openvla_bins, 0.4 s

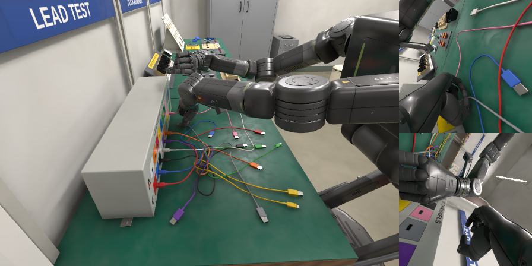R -110 -208 707, -88 26 -39, 46 29 -84, 10, tips 17 29 107, 17 65 108, 6 44 74, -10 40 66, -21 40 60. L -58 -28 803, -40 75 53, -24 48 -85, 0, tips 18 -38 107, 21 -51 108, 7 -45 63, -10 -43 56, -22 -42 51. Base. Camera 431, -2 -83 -56

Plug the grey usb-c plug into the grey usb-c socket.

128 128 128 128 128 128 28 128 128 128 128 128 128 128 128 128 128 128 128 128 128 128 128 127 135 128 128 128 0 128 128 128 128 127 128 128 128 128 128 128 128 128 128 128 128 128 128
